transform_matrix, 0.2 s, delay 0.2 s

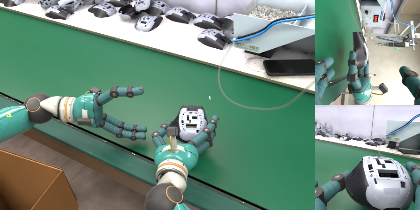R 621 -20 63, 93 35 -12, 36 -92 14, 85, tips 0 -35 146, 12 73 147, -12 60 147. L 577 73 99, 45 -89 -5, -1 -6 100, 115, tips 0 65 146, 12 -66 147, -12 -66 147. Camera 118 -303 618, 63 44 -65, 53 -85 -6
right matrix: 0.065 0.365 0.929 0.621 0.172 -0.921 0.350 -0.020 0.983 0.137 -0.122 0.063; gripper: 0.085; thumb: 0.000 -0.035 0.146; index: 0.012 0.073 0.147; middle: -0.012 0.060 0.147
left matrix: 0.891 -0.011 0.455 0.577 0.453 -0.058 -0.889 0.073 0.036 0.998 -0.046 0.099; gripper: 0.115; thumb: 0.000 0.065 0.146; index: 0.012 -0.066 0.147; middle: -0.012 -0.066 0.147

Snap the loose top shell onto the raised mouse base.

right matrix: 0.243 0.354 0.903 0.630 0.228 -0.926 0.302 -0.017 0.943 0.133 -0.306 0.043; gripper: 0.070; thumb: 0.000 -0.006 0.136; middle: -0.012 0.018 0.144
left matrix: 0.891 -0.011 0.453 0.560 0.452 -0.057 -0.890 0.106 0.035 0.998 -0.045 0.122; gripper: 0.126; thumb: 0.000 0.074 0.145; index: 0.012 -0.074 0.147; middle: -0.012 -0.074 0.147
